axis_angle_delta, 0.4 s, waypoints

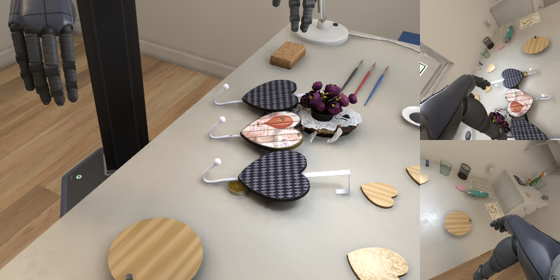R 588 -67 276, 0 0 -100, 100 0 0, 96, tips 15 -12 123, 21 106 124, 4 106 125, -13 107 122, -28 104 102. L 428 329 269, 0 0 -100, -100 0 0, 96, tips 15 12 123, 23 -106 124, 6 -106 125, -10 -39 71, -22 -38 64. Camera 1170 -1 585, -77 19 -61, 23 97 1

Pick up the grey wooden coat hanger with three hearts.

right position: 0.0 0.0 0.0; rotation: 0.60 -0.63 0.49 0.1
left position: 0.3 -0.2 -1.7; rotation: -0.16 -0.30 0.94 4.1; thumb: 0.0 0.0 0.0; index: -0.1 0.0 0.0; middle: 0.0 0.0 0.0; ring: 0.0 -0.1 -0.5; little: 0.0 -0.1 -0.4
